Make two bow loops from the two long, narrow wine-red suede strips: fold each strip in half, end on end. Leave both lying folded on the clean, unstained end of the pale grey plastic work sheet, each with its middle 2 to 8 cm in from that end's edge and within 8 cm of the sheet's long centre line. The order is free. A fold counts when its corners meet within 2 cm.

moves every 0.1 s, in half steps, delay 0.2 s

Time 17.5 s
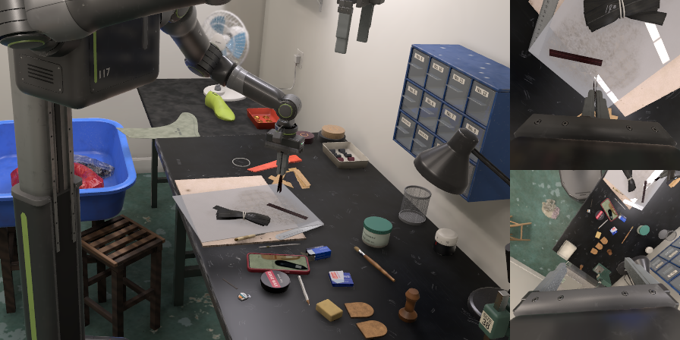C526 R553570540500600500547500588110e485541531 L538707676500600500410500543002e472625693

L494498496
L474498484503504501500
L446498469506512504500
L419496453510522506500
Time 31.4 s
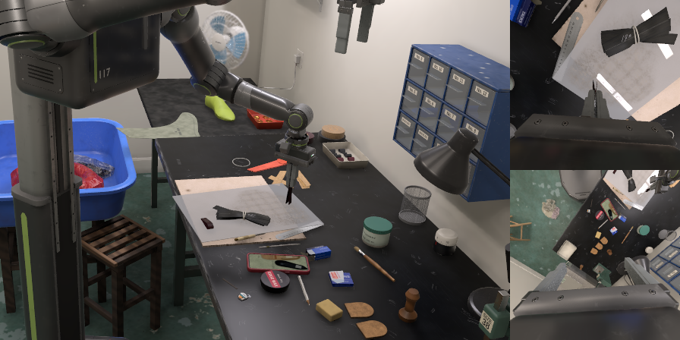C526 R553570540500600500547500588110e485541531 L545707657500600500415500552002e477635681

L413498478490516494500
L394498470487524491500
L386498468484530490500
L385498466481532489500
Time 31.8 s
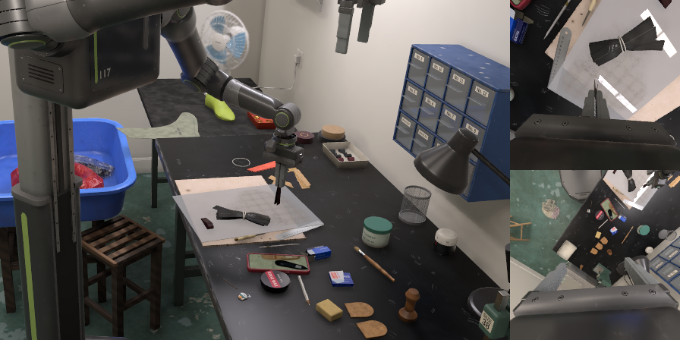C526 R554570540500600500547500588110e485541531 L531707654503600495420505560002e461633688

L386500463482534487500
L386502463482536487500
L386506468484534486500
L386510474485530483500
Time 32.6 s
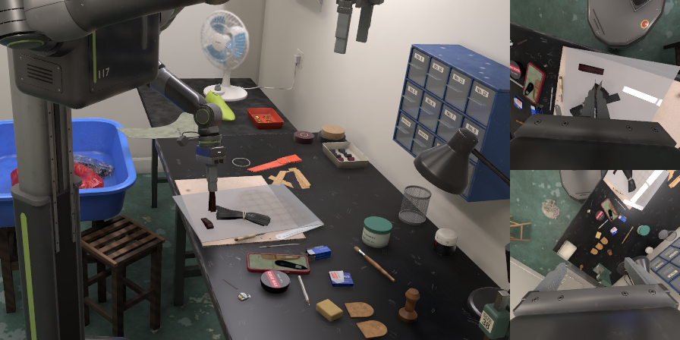C526 R553570540500600500547500588110e484540531 L483710642514594468459535584002e415624688

L483530538
L483532538
L484532535
L483530533
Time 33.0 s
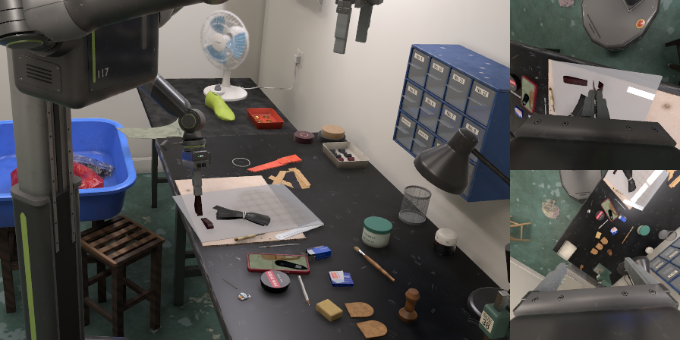C526 R553570540500600500547500588110e484540531 L476717649515593466463537585002e413622688

L482528531
L485526528
L492516515
hold
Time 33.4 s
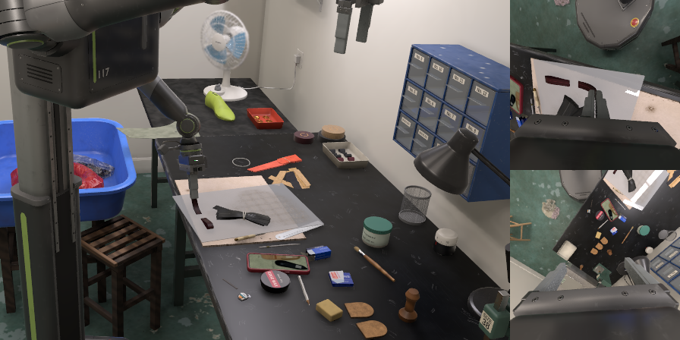C526 R553570540500600500547500588110e484540531 L473724657515593466463537585002e414622688

hold
L497498499
L497498499500500500526
hold
hold
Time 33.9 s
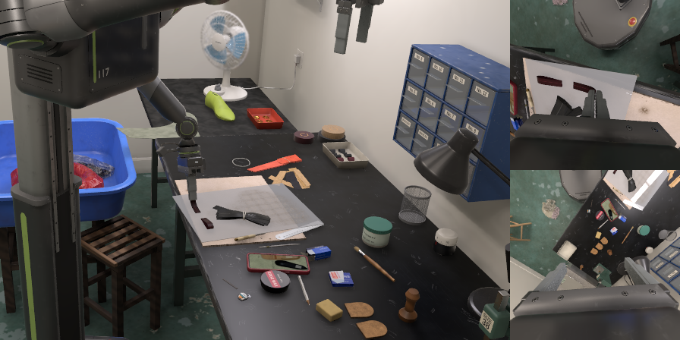C526 R553570540500600500547500588110e484541531 L472726658515593466463537585002e414622688

hold
hold
hold
L498496501
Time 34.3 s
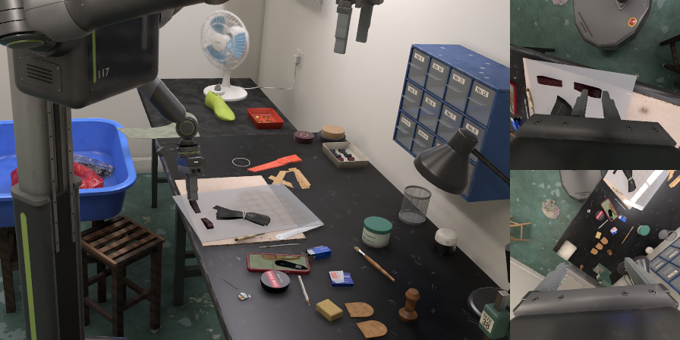C526 R553570540500600500547500588110e484541531 L472726658515593466463537585028e414623688

L495486507
L490470512503500501500
L489450514512500505500
L491434513523502511500
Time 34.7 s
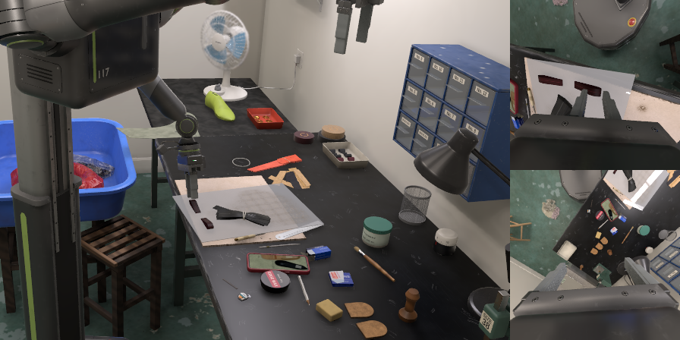C526 R553570540500600500547500588110e484541531 L471723660514593467463536585028e413619691

L492422511535502516500
L495416507540500518500
L498426505535498512500
L499446503524498508500
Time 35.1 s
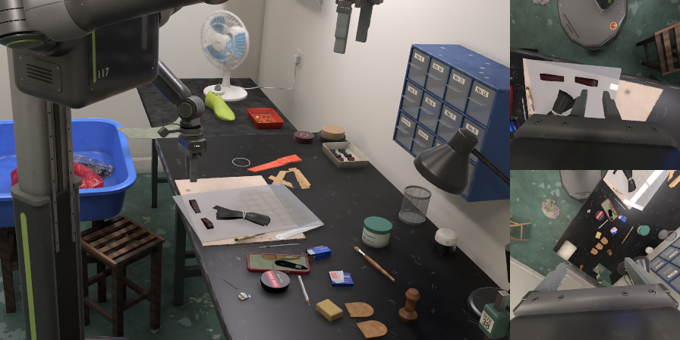C526 R553570540500600500547500588110e484540531 L470706662504599489461511591028e414611697

L496472502
L497490499
hold
L497500499500500500500
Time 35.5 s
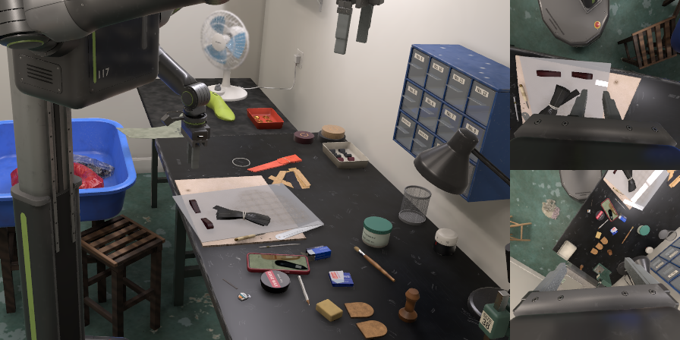C526 R553570540500600500547500588110e484540531 L470699663500600500460500592028e416610698

hold
hold
L496500497
hold
hold
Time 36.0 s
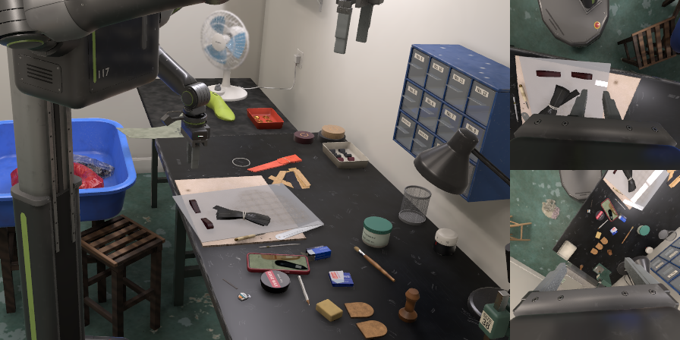C526 R553570540500600500547500588110e484540531 L470699662500600500460500592028e416610698

hold
L499500498
hold
hold
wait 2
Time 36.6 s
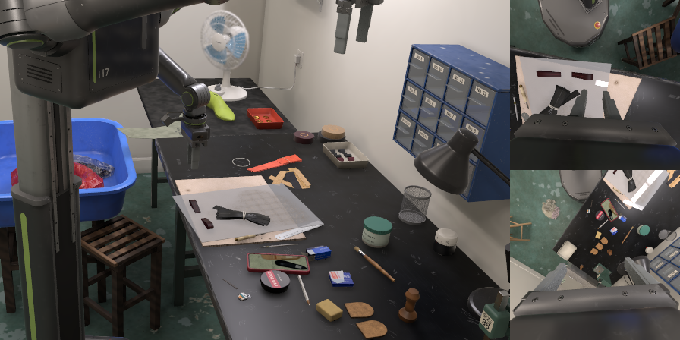C526 R553570540500600500547500588110e484541531 L471699662500600500460500592028e416611698

hold
hold
hold
hold
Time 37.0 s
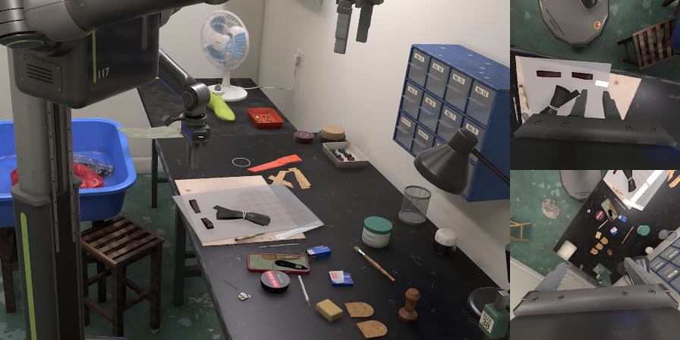C526 R553570540500600500547500588110e484541531 L471699662500600500460500592028e416611698

hold
hold
hold
hold
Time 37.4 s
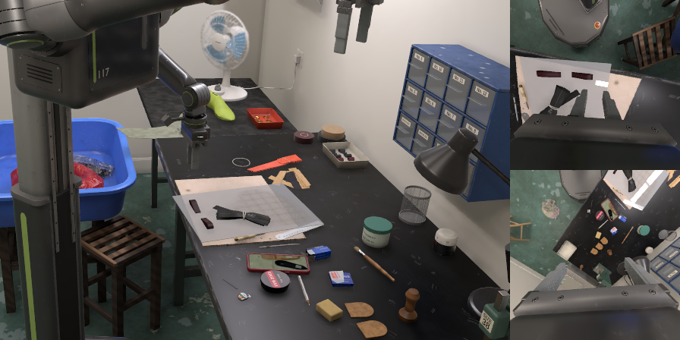C526 R553570540500600500547500588110e484541531 L471699662500600500460500592028e416611698

done
